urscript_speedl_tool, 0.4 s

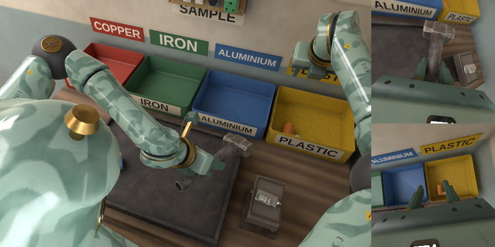R 320 465 565, 16 86 49, 96 -1 -29, 49. L 78 612 384, 62 73 28, 66 -30 -69, 30. Base. Camera 711, 0 76 65, 100 0 0

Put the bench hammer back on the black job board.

speedl(in_tool([0.000, 0.000, 0.000, 0.00, 0.00, 0.00]), a=5) # right
rq_move(142) # right
speedl(in_tool([-0.030, -0.012, 0.029, 0.62, 0.25, -0.21]), a=5) # left
rq_move(255) # left
set_base([0.000, 0.000, 0.000])
